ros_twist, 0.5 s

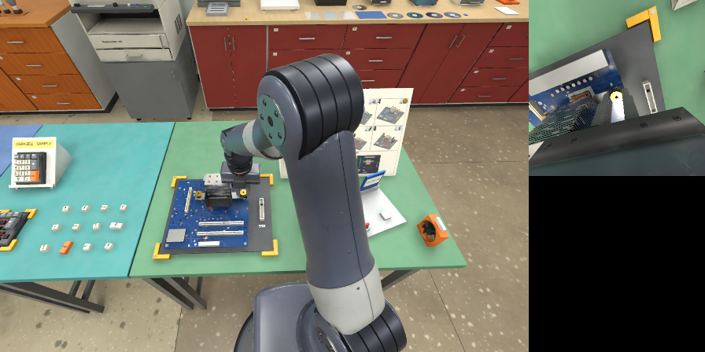R 446 220 56, 0 0 -100, -5 -100 0, 21. Base. Head 0 52. Camera 17 154 688, 62 0 -79, 0 -100 0

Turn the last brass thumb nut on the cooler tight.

twist: {linear: {x: -0.001, y: -0.001, z: 0.000}, angular: {x: -0.02, y: 0.01, z: -1.64}}
gripper: {position: 0.000}
cmd_vel: {linear: {x: 0.000, y: 0.000}, angular: {z: 0.000}}
head: {pan: 0.00, tilt: 0.00}
